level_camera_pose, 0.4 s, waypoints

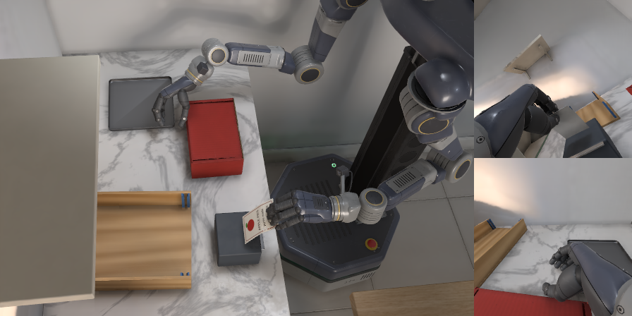R -114 1245 915, -2 74 -67, -100 0 4, 40, tips 15 19 124, 21 75 125, 4 74 125, -12 75 122, -28 76 109. L 156 1145 581, -80 59 -9, 59 81 6, 0, tips 15 -40 123, 21 -51 125, 4 -52 125, -12 -48 121, -28 -49 110. Base. Camera 1321, 5 84 54, 100 -6 0
R472811479498574433400500504040t500500500i500500500m500500500r500500500l500500500 L539786395420559491559581506000t500500500i500500500m500500500r500500500l500500500 B500500500

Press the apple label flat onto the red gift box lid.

R472811479498574433400500504041 L532778422439579503579561492000t501490496i499507497m500504498
